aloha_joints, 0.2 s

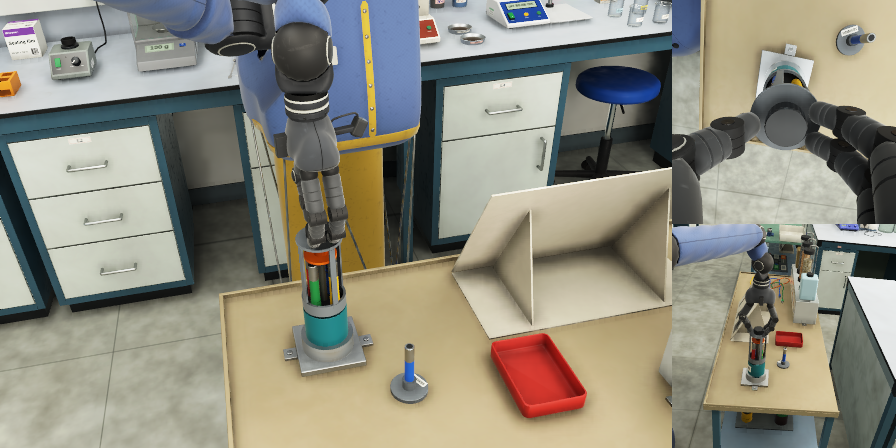R joints 126 35 -114 107 -80 26 153, 731 -188 1060, 0 0 -100, 100 10 0, 42, tips 0 -33 176, 15 31 178, -15 31 178. Torso joints 591. Camera 1529 -311 1584, -82 16 -55, 22 97 -6
[2.197, 0.613, -1.991, 1.870, -1.390, 0.460, 2.666, 0.27, 0.000, -0.033, 0.176, 0.015, 0.031, 0.178, -0.015, 0.031, 0.178, 0.591]

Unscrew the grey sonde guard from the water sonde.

[2.206, 0.611, -2.002, 1.870, -1.380, 0.468, 2.732, 0.28, 0.000, -0.033, 0.176, 0.015, 0.032, 0.178, -0.015, 0.032, 0.178, 0.589]
